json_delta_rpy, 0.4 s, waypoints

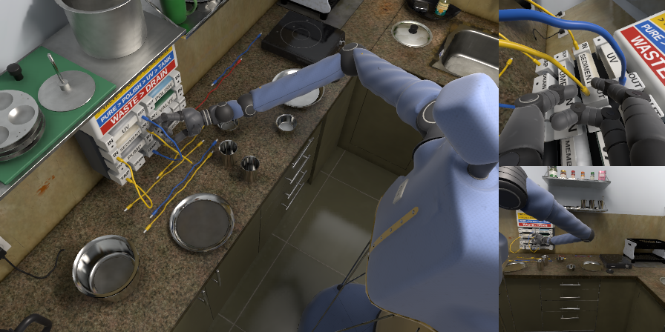R 981 -232 260, 80 59 -6, 28 -30 91, 0, tips 0 -18 170, 15 25 177, -15 -25 119. Base. Camera 367 595 1502, 16 -53 -83, -95 -30 0

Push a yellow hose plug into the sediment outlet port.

{"arm": {"position": {"x": -3.7, "y": 2.9, "z": -0.4}, "rotation": {"roll": 0.6, "pitch": -3.2, "yaw": -3.8}, "thumb": {"thumb_x": 0.0, "thumb_y": 1.0, "thumb_z": -1.0}, "index": {"index_x": 0.0, "index_y": -0.1, "index_z": 0.1}, "middle": {"middle_x": 0.0, "middle_y": -0.1, "middle_z": -0.3}}}
